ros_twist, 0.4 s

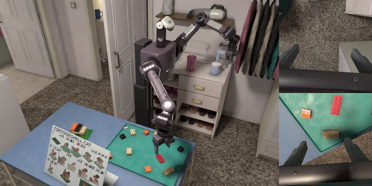R 450 -655 1024, 0 0 -100, 31 95 0, 78. L 492 323 1138, 0 0 -100, 0 100 0, 110. Base. Camera 883 -1459 2036, -48 67 -57, 82 57 -3

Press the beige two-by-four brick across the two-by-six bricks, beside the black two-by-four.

right_twist: {linear: {x: 0.096, y: 0.009, z: -0.026}, angular: {x: 0.01, y: 0.00, z: -0.07}}
right_gripper: {position: 0.078}
left_twist: {linear: {x: 0.001, y: 0.001, z: 0.000}, angular: {x: 0.00, y: 0.00, z: 0.00}}
left_gripper: {position: 0.110}
cmd_vel: {linear: {x: 0.000, y: 0.000}, angular: {z: 0.000}}
